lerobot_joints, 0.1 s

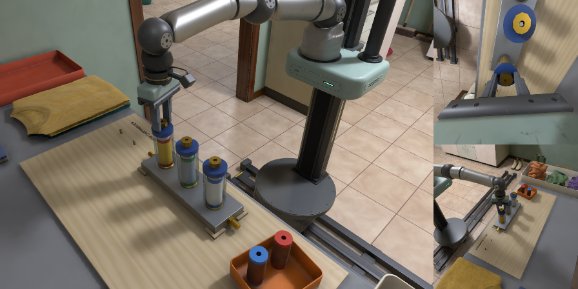R joints 5 72 29 25 -28 85 -102, 779 7 184, 3 0 -100, 95 32 3, 35. Torso joints 580. Base. Camera 1173 619 688, -54 -56 -63, -73 69 1
{"j1.pos": 5.4, "j2.pos": 72.0, "j3.pos": 29.3, "j4.pos": 24.5, "j5.pos": -27.7, "j6.pos": 84.8, "j7.pos": -102.1, "grip.pos": 32, "t1.pos": 580.3, "forward.pos": 0.0, "left.pos": 0.0, "turn_left.pos": 0.0}

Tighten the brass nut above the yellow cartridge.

{"j1.pos": 5.5, "j2.pos": 72.5, "j3.pos": 31.3, "j4.pos": 23.8, "j5.pos": -29.7, "j6.pos": 85.4, "j7.pos": -128.4, "grip.pos": 32, "t1.pos": 580.3, "forward.pos": 0.0, "left.pos": 0.2, "turn_left.pos": 0.0}
